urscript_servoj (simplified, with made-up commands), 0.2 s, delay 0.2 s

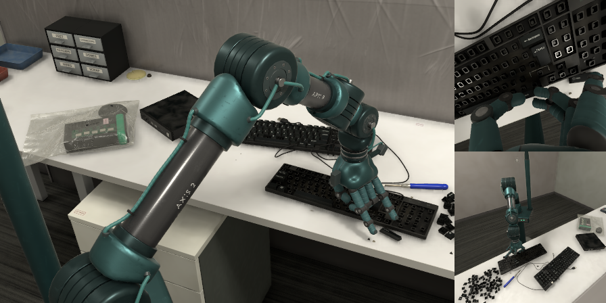R joints -19 48 87 2 44 92, 636 208 37, 2 -2 -100, 27 -96 2, 11, tips 0 -18 129, 35 97 134, 12 14 131, -12 11 130, -35 94 136. Camera 41 -646 942, 26 77 -58, 93 -37 -8
servoj([-0.3395, 0.8429, 1.5136, 0.0356, 0.7760, 1.6092])
rq_move(232)
set_thumb([0.000, -0.018, 0.129])
set_index([0.035, 0.097, 0.134])
set_middle([0.012, 0.014, 0.131])
set_ring([-0.012, 0.011, 0.130])
set_little([-0.035, 0.094, 0.136])

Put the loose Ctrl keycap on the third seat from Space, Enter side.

servoj([-0.3231, 0.8583, 1.5064, 0.0291, 0.7690, 1.5988])
rq_move(238)
set_thumb([0.000, -0.016, 0.128])
set_index([0.035, 0.099, 0.133])
set_middle([0.012, 0.010, 0.130])
set_little([-0.035, 0.099, 0.132])
